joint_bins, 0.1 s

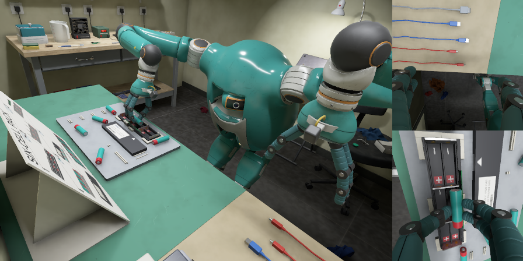R joints 107 78 -68 135 82 -85 82, 446 -184 879, 29 0 -96, 96 0 29, 14, tips 0 -17 145, 12 14 147, -12 14 146. L joints 153 103 -105 100 -69 104 -63, 441 419 1037, 0 0 -100, 0 -100 0, 126, tips 0 75 145, 12 -74 147, -12 -74 147. Torso joints 370. Base. Camera 855 503 1324, -63 -58 -52, -72 69 10

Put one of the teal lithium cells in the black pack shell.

128 128 128 128 128 128 128 1 128 128 128 128 128 128 128 128 128 128 128 128 128 128 128 128 255 128 128 128 128 128 128 128 128 128 128 128 128 128
